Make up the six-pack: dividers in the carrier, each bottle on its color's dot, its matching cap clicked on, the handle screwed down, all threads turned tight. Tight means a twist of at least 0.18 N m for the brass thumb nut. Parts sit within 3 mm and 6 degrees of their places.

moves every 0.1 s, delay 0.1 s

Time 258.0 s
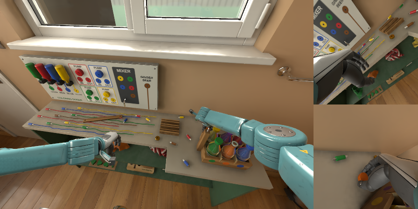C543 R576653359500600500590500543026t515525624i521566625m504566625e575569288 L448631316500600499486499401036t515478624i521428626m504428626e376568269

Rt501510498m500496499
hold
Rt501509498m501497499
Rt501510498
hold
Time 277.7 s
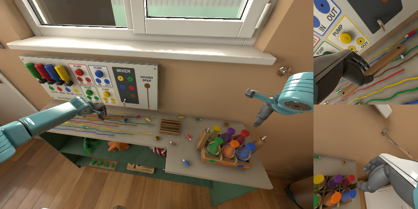C543 R595584322500600500575500567040t515520624i521574626m504574625e626532252 L414637372499600501501501400019t515472624i522439626m504438625e385568284

R500500500 L521487479499509500500
L515491485499507500500
L508495492
hold
hold
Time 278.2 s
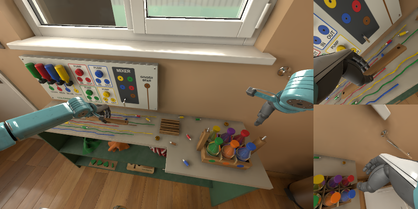C543 R595583322500600500574500567040t515520624i521574626m504574625e626532251 L424631362499600500486500401019t515472624i522439626m504438625e380564279

L500500500
hold
B500498500
B501490500
B502478500
B504465500
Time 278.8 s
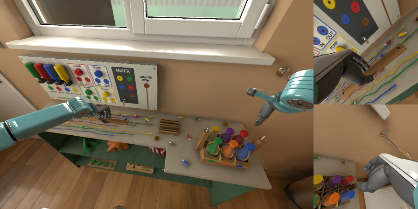C543 R595583322501600500574499567040t515520624i521574626m504574625e626532251 L424631362500600500486500401019t515472624i522439626m504438625e380564280

B505455499
B505448499
B506442500
B506437500
B506435500
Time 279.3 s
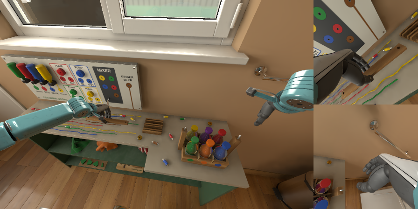C543 R595583322500600500574500567040t515520624i521574626m504574625e623532251 L424631362500600500486500401019t515472624i522439626m504438625e377564280

B506436500
B506439500
B506444499
B505452499
B504460500
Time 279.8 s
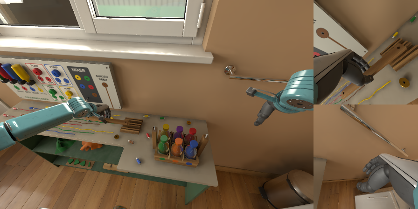C543 R595583322500600500574500567040t515520624i521574626m504574625e623532251 L424631362500600500486500401019t515472624i522439626m504438625e377564279

B503470500
B502481500
hold
hold
hold
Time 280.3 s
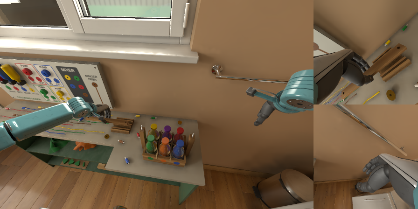C543 R595584322500600500574500567040t515520624i521574626m504574625e626532251 L424631361499600500486500401019t515472624i522439626m504438625e380564279

hold
hold
hold
hold
hold
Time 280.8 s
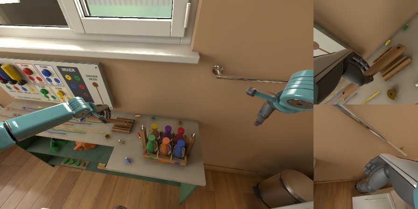C543 R595583322500600500574500567040t515520624i521574626m504574625e626532251 L424631361500600500486500401019t515472624i522439626m504438625e380564279

hold
L504490499
L508480497
L517472493
L526470489
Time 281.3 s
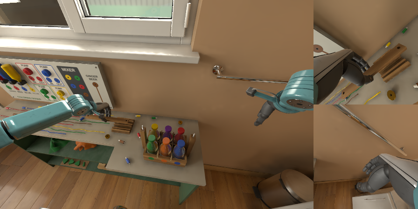C543 R595583322500600500574500567040t515520624i521574626m504574625e626532251 L426626361500600500486500401019t515472624i522439626m504438625e380563279

L536469485
L542470483500501500500
L546472482
L547474482
L548476481500500499500e520504520
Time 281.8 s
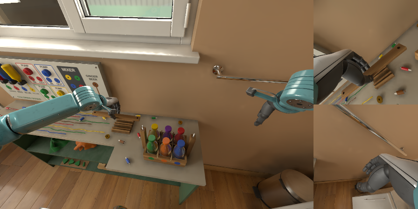C543 R595583322500600500574500567040t515520624i521574626m504574625e626532251 L446610352500600500486500401019t515472624i522439626m504438625e382563284

L548478480e524504522
L548480480500501500500e528505523
L549480480500501500500e534506524
L549481481e538505525
L550482480e542504524
